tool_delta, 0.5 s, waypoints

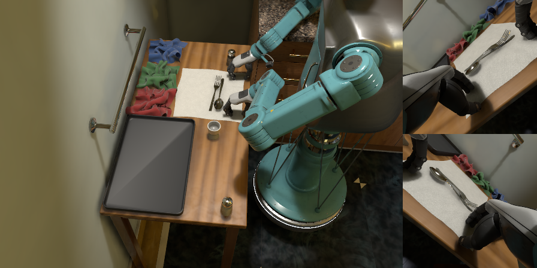R 165 1093 1108, 0 100 0, -100 0 10, 34, tips 15 22 124, 21 71 125, 4 71 125. L 143 1093 911, 0 100 0, 100 0 -9, 34, tips 15 -22 124, 21 -71 125, 4 -71 125. Base. Camera 1107, 0 81 59, 100 0 0

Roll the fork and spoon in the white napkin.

R500505503500500500466t502524494i500485497m500491498 L499495502500500500466t502476495i499516497m500509498 B500500500
